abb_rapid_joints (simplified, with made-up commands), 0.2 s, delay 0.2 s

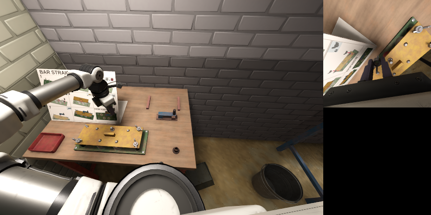R joints -78 109 98 108 74 77 24, 673 200 141, 0 0 -100, -77 -64 0, 21. Torso joints 641. Base. Camera 247 -10 629, 64 -9 -76, -13 -99 0
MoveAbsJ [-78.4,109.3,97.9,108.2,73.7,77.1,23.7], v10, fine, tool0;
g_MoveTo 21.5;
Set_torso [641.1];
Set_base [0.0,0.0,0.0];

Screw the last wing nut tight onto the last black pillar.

MoveAbsJ [-85.3,108.1,100.9,100.5,74.1,76.8,22.9], v300, fine, tool0;
g_MoveTo 0.2;
